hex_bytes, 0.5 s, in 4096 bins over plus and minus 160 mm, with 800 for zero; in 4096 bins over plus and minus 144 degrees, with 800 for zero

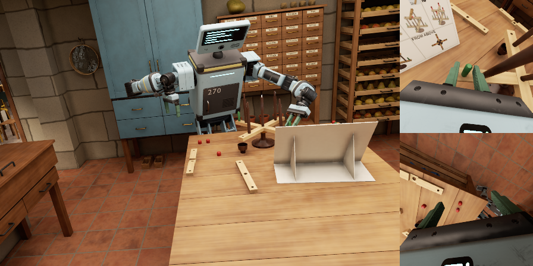R -223 541 1758, 0 100 0, -60 0 80, 110. L 424 617 1552, -61 65 -46, -60 1 80, 31. Base. Camera 1567, -4 36 93, 99 11 0

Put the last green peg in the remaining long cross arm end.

80080080080080080000084C7F7705800800800B74800800800
